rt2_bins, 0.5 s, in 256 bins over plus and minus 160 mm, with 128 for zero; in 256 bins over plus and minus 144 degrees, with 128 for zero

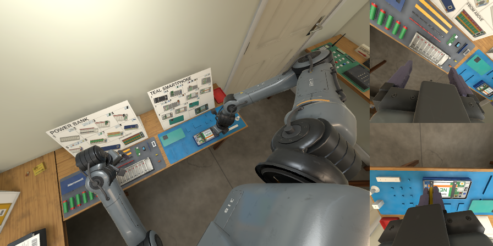R 219 -405 92, 0 0 -100, 24 97 0, 12. L 495 87 221, 0 0 -100, 0 -100 0, 94. Base. Head -52 66. Camera 197 -47 902, 25 -32 -91, -79 -62 0

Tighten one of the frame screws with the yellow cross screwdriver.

0 128 129 129 128 128 174 233 128 128 128 128 128 128 0 128 128 128 128 128
